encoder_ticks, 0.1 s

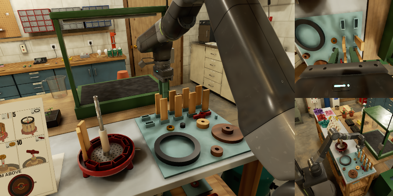R joints -7 47 61 0 72 -84, 672 15 163, 0 0 -100, 100 2 0, 34. Torso joints 514. Base. Camera -14 273 471, 88 -24 -41, -29 -96 -7
1963,2581,2740,2049,2870,1097,34,514,0,0,2048

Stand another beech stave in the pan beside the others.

1964,2599,2758,2049,2834,1097,34,514,0,0,2048
